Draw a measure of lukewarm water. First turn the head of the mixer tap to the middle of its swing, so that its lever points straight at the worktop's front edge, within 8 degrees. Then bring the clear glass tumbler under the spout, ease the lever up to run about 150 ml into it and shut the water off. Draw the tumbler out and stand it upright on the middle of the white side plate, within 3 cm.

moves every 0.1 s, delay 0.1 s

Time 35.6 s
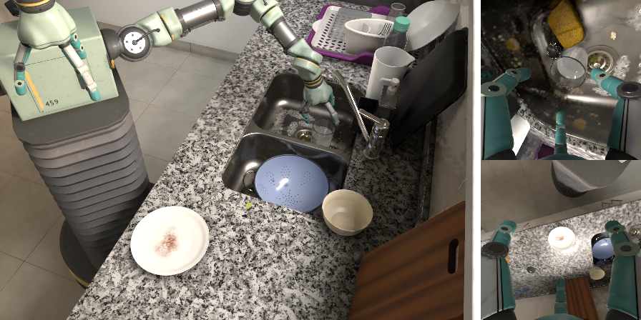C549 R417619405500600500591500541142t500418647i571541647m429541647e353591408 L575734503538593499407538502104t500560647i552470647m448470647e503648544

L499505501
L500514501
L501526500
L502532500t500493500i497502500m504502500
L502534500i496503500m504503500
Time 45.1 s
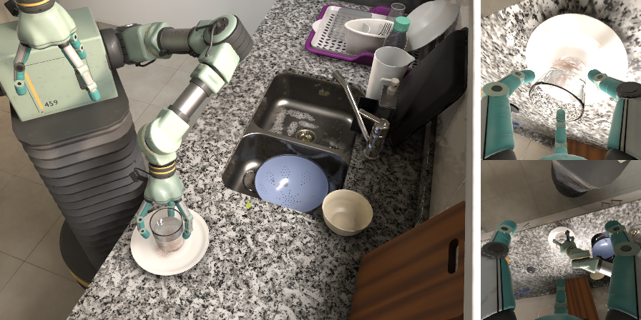C549 R417619405500600500591500541142t500418647i571541647m429541647e353591409 L458711379500593463501537593093t500555646i547473647m453473647e494628454

L498495501t500505500i506497500m495497500
L498489502
L498477503
L499463505
L502452506
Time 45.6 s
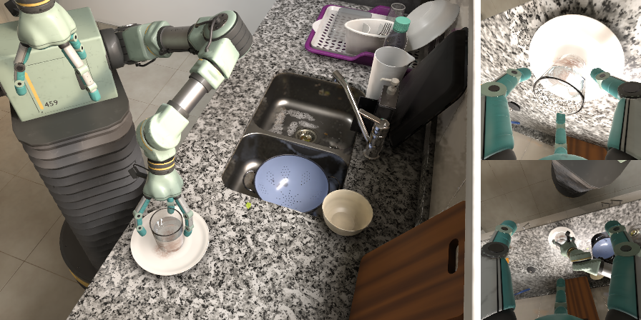C549 R417619405500600500591500541142t500418647i571541647m429541647e353591409 L458707379500593463501537593104t500560646i552470647m448470647e494626455

L507446506500499500500
L519450504500496500500e502483521
L535459502500492500500e506492520
L547470500500490500500
L550477500500490500500
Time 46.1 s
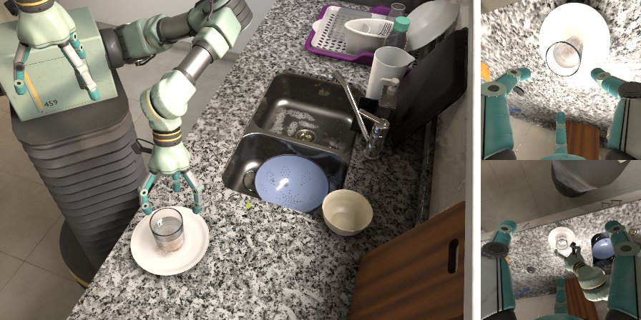C549 R417619406500600500591500541142t500418647i571541647m429541647e354591409 L466686381502593463495537593104t500560646i552470647m448470647e494617465

L542481500500491500500
L530485500500493500500
L518490500
L508495500500498499500
hold
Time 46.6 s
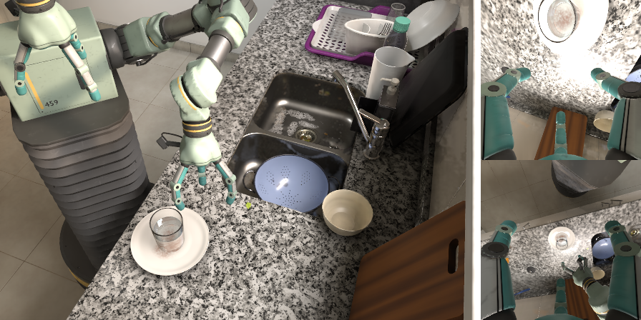C549 R417619405500600500591500541142t500418647i571541647m429541647e353591409 L482680381505593463485537592104t500560646i552470647m448470647e496616470

hold
hold
hold
hold
L498498501
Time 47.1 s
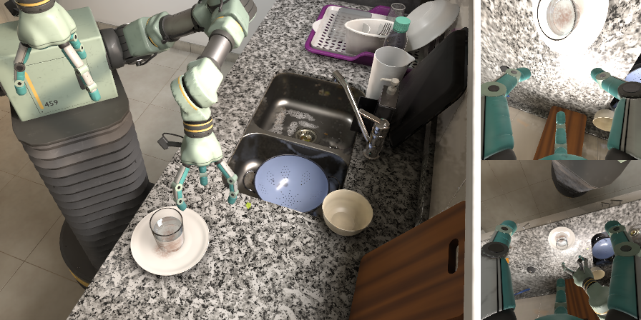C549 R417619405500600500591500541142t500418647i571541647m429541647e353591409 L483680380506593463485537592104t500560646i552470647m448470647e496616470

hold
hold
hold
hold
hold
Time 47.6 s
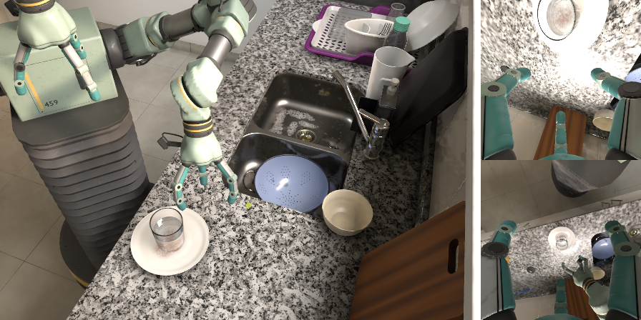C549 R417619405500600500591500541142t500418647i571541647m429541647e353591409 L483680381506593463485537592104t500560646i552470647m448470647e496616470

hold
hold
hold
hold
hold
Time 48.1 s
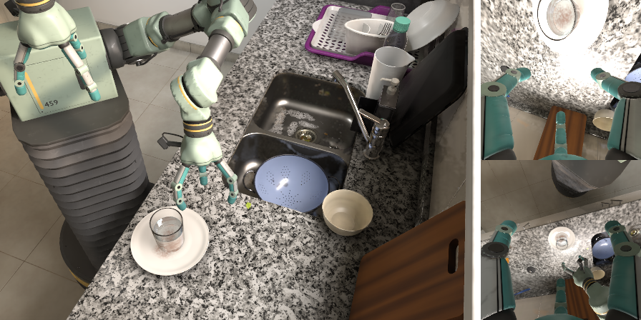C549 R417619405500600500591500541142t500418647i571541647m429541647e353591409 L483680381506593463485537592104t500560646i552470647m448470647e496616470

done
